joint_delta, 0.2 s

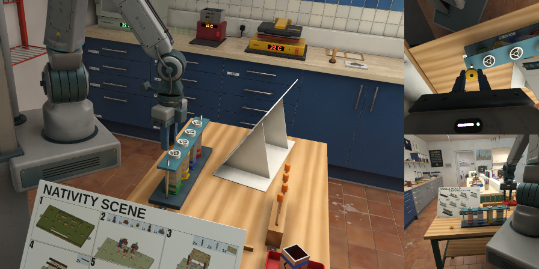R joints 98 12 48 137 -16 35 -155, 252 -262 205, 0 -1 -100, 89 46 0, 27. Torso joints 575. Base. Camera -243 -1072 714, 54 71 -45, 82 -57 8

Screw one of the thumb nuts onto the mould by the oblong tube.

R469530472508455472542490
